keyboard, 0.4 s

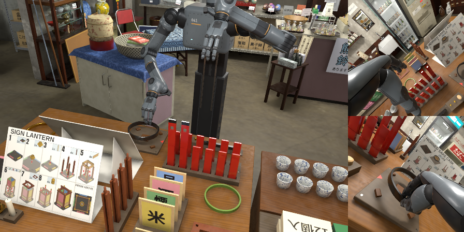R -104 865 1369, -6 97 -22, -26 -23 -94, 0, tips 17 38 123, 24 55 125, 6 54 124, -13 42 56. L 171 411 1226, 0 100 0, 41 0 91, 96, tips 17 13 122, 29 -106 123, 6 -107 125, -18 -107 121. Base. Camera 938, 2 51 86, 100 -4 0

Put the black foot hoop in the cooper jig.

R> d2 f5 w1 i1
